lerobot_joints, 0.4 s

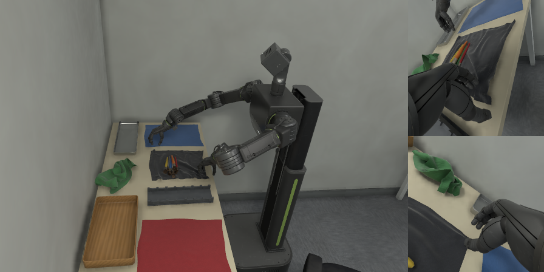R joints 47 45 -59 85 39 -44 46, 628 -230 69, 12 18 -98, 99 1 13, 27, tips 12 19 105, 17 60 105, 4 60 105, -10 60 102, -23 62 92. L joints 82 31 -124 127 21 -53 86, 353 19 47, -7 -1 -100, -76 64 5, 53, tips 12 -6 105, 17 -72 105, 3 -72 105, -10 -73 102, -23 -73 92. Torso joints 737. Base. Camera 636 1297 1069, -16 -84 -52, -99 14 7
{"right_j1.pos": 46.5, "right_j2.pos": 45.1, "right_j3.pos": -58.9, "right_j4.pos": 85.1, "right_j5.pos": 39.2, "right_j6.pos": -43.8, "right_j7.pos": 45.5, "right_grip.pos": 34, "right_thumb_x.pos": 12.4, "right_thumb_y.pos": 19.5, "right_thumb_z.pos": 104.5, "right_index_x.pos": 17.4, "right_index_y.pos": 59.6, "right_index_z.pos": 105.0, "right_middle_x.pos": 3.7, "right_middle_y.pos": 59.6, "right_middle_z.pos": 105.3, "right_ring_x.pos": -10.5, "right_ring_y.pos": 60.0, "right_ring_z.pos": 102.0, "right_little_x.pos": -22.8, "right_little_y.pos": 61.7, "right_little_z.pos": 92.0, "left_j1.pos": 82.0, "left_j2.pos": 31.4, "left_j3.pos": -124.0, "left_j4.pos": 127.4, "left_j5.pos": 21.4, "left_j6.pos": -53.4, "left_j7.pos": 85.8, "left_grip.pos": 66, "left_thumb_x.pos": 12.3, "left_thumb_y.pos": -6.4, "left_thumb_z.pos": 104.7, "left_index_x.pos": 17.3, "left_index_y.pos": -71.9, "left_index_z.pos": 105.1, "left_middle_x.pos": 3.0, "left_middle_y.pos": -72.4, "left_middle_z.pos": 105.4, "left_ring_x.pos": -10.3, "left_ring_y.pos": -72.5, "left_ring_z.pos": 102.0, "left_little_x.pos": -23.3, "left_little_y.pos": -73.3, "left_little_z.pos": 91.7, "t1.pos": 736.8, "forward.pos": 0.0, "left.pos": 0.0, "turn_left.pos": 0.0}

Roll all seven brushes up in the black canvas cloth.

{"right_j1.pos": 46.5, "right_j2.pos": 44.5, "right_j3.pos": -58.8, "right_j4.pos": 84.3, "right_j5.pos": 38.3, "right_j6.pos": -43.4, "right_j7.pos": 45.9, "right_grip.pos": 35, "right_thumb_x.pos": 12.5, "right_thumb_y.pos": 19.4, "right_thumb_z.pos": 104.6, "right_index_x.pos": 17.3, "right_index_y.pos": 60.1, "right_index_z.pos": 105.1, "right_middle_x.pos": 3.7, "right_middle_y.pos": 59.7, "right_middle_z.pos": 105.4, "right_ring_x.pos": -10.5, "right_ring_y.pos": 60.2, "right_ring_z.pos": 102.0, "right_little_x.pos": -22.8, "right_little_y.pos": 61.6, "right_little_z.pos": 92.0, "left_j1.pos": 82.4, "left_j2.pos": 31.5, "left_j3.pos": -123.9, "left_j4.pos": 127.8, "left_j5.pos": 21.9, "left_j6.pos": -53.5, "left_j7.pos": 85.6, "left_grip.pos": 66, "left_thumb_x.pos": 12.3, "left_thumb_y.pos": -6.5, "left_thumb_z.pos": 104.7, "left_index_x.pos": 17.4, "left_index_y.pos": -72.6, "left_index_z.pos": 105.0, "left_middle_x.pos": 3.0, "left_middle_y.pos": -72.9, "left_middle_z.pos": 105.3, "left_ring_x.pos": -10.2, "left_ring_y.pos": -72.1, "left_ring_z.pos": 101.6, "left_little_x.pos": -23.6, "left_little_y.pos": -73.2, "left_little_z.pos": 91.6, "t1.pos": 736.9, "forward.pos": 0.0, "left.pos": 0.1, "turn_left.pos": 0.0}
